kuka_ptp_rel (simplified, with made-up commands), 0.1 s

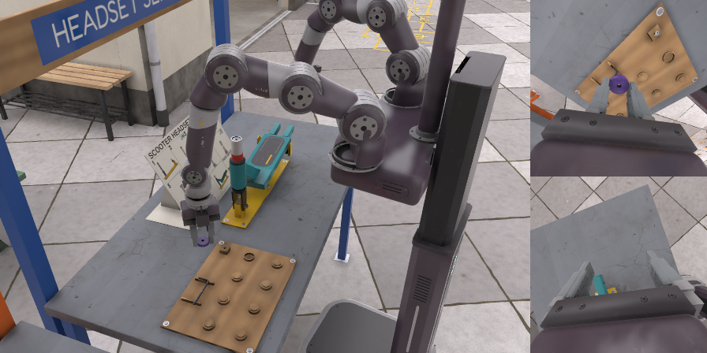R joints 10 35 45 77 -67 35 -41, 451 -374 212, 1 -54 -84, -100 -2 0, 94. L joints 31 62 -1 106 -1 12 107, 396 390 150, 1 1 -100, -69 -73 -1, 33. Torso joints 837. Base. Camera -263 1145 1008, 43 -71 -55, -86 -51 -1

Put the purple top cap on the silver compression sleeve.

L: PTP_REL {A1 -2.98, A2 -2.69, A3 -0.01, A4 1.93, A5 -0.08, A6 0.77, A7 3.05}
L: GRIP(23.1)
